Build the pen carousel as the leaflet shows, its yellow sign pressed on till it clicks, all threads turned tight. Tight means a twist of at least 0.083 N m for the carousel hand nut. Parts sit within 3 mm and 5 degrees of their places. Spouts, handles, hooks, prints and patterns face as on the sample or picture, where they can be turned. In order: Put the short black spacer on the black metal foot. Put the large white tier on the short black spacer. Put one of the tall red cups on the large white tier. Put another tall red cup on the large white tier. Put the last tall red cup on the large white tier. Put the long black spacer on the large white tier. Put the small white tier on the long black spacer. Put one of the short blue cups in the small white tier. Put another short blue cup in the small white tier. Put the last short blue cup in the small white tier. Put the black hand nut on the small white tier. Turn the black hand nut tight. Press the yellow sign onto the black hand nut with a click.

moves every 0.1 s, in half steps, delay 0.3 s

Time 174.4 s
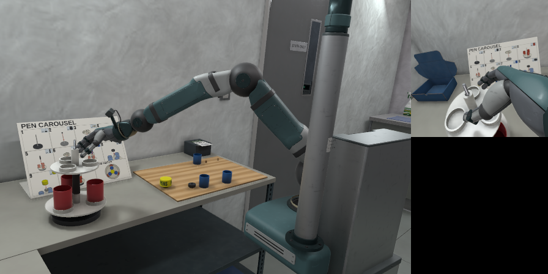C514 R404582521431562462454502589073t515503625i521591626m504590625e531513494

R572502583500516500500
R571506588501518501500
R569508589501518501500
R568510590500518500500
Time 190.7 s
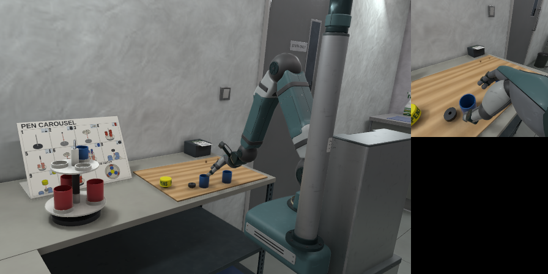C514 R516619591432571519526500596073t515503625i521590625m504591626e565504519

R482528504t499503500i500495500m500495500
R486522503500498500500t499503500i500495500m500495500
R492512503t500503500i500495500m500495500
R497504500t500503500i500495500m500495500
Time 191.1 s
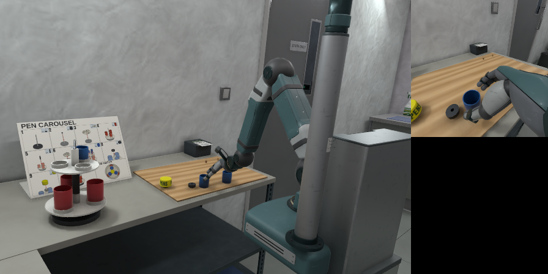C514 R512625592431571517524500597063t516506625i521584625m504584626e561509524

Rt500503500i500495500m500494500
Rt500504500i500495500m500494500
Rt500504500i500495500m500494500
Rt500504500i500495500m500494500
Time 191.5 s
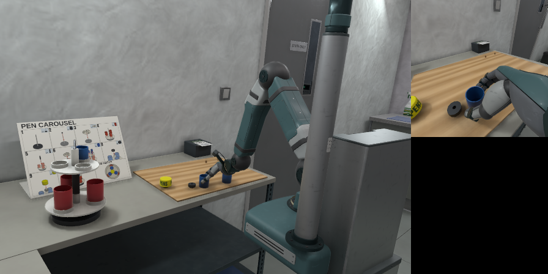C514 R510628592431571516523500597053t515510625i521578625m504578626e558511527

Rt500505500i500495500m500494500
Rt500505500i500495500m500494500
Rt500502500i500499500m500499500
R500498500t500506499i500498499m500499499
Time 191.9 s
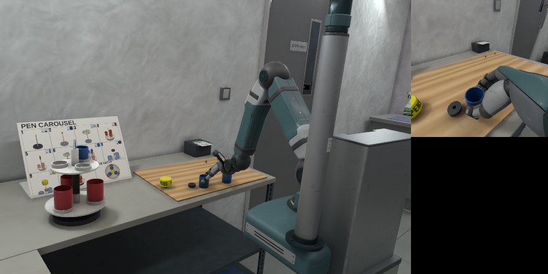C514 R510628592431571516523500597042t515514625i521571625m504571626e558511527

R500486500t500511498i500495498m500497498
R499470499t501512498i500493498m500496498
R490454496500498500500
R477442492500494500500t501512499i500493499m500494499
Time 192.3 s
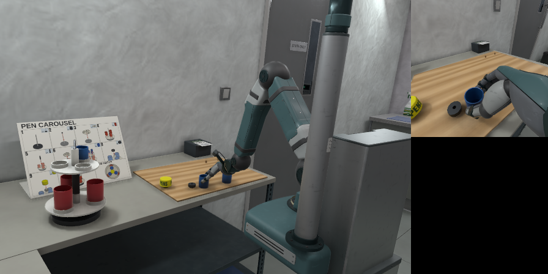C514 R510628592431571516523500597040t515515625i521570626m504569626e559511527

R459434484500490500500
R442432476500486500500
R428434470500484500500
R418438466500482500500
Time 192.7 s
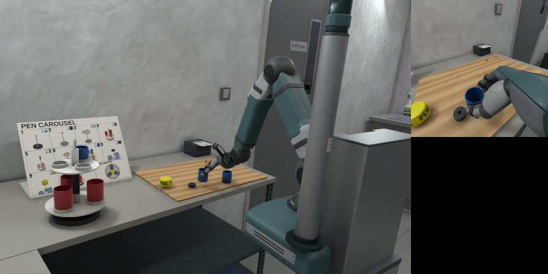C514 R508619591431571515521500598038t515516624i521569625m504569625e561506520

R412442463500482500500
R409444460500482500500
R408448459500482500500
R407452460500482500500
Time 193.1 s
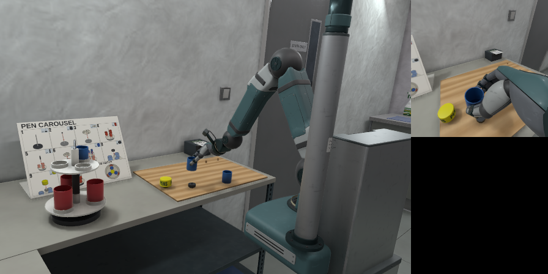C514 R494605585430571507510500599038t515516625i521569625m504568626e563500510

R405454459500482500500
R405456459500482500500
R407458458500482503500
R405458456500484503500
